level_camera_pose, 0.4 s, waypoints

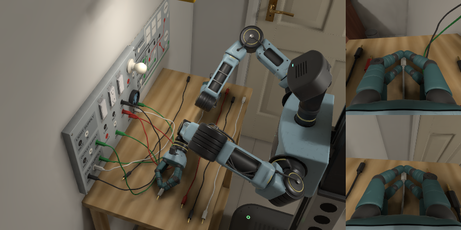R 184 1140 1297, 23 41 88, 97 0 -25, 0, tips 19 -5 131, 19 7 131, -19 10 132, -19 -8 131. L -29 1138 770, -41 40 -82, -89 0 45, 0, tips 19 8 130, 19 -5 130, -19 -9 131, -19 10 131. Base. Camera 1169, 0 71 70, 100 0 0
R546785574523541588597500475000t500500500i500500500m500500500r500500500 L493785443459540418411500545000t500500500i500500500m500500500r500500500 B500500500

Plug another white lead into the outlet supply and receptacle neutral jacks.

R546779573523543587597500475000t500504498i500494497m500491496r500508497 L494779443460542418410501545000t500498499i500506497m500507497r500493497 B501500499
